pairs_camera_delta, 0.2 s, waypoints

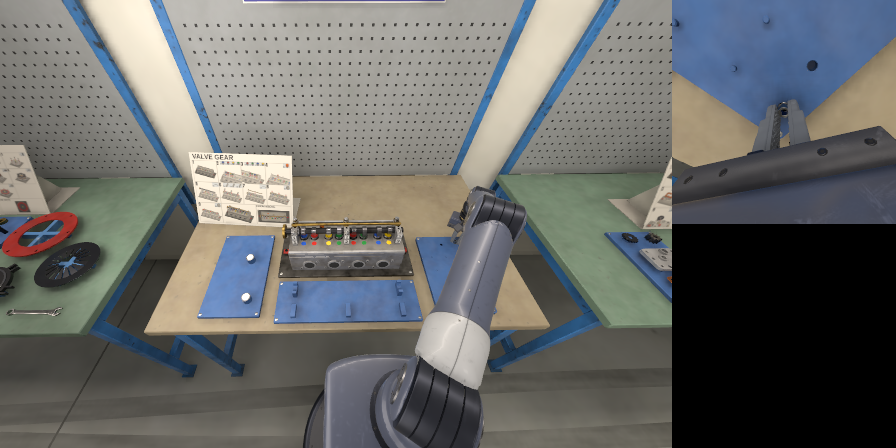R 482 64 966, -1 67 74, -86 -39 34, 13. Base. Head 0 48. Camera 778, 0 -67 -74

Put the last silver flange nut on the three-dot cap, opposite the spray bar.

position x=+0 y=+0 z=+0 grip=-12 | head pan=-0.1 tilt=-0.1
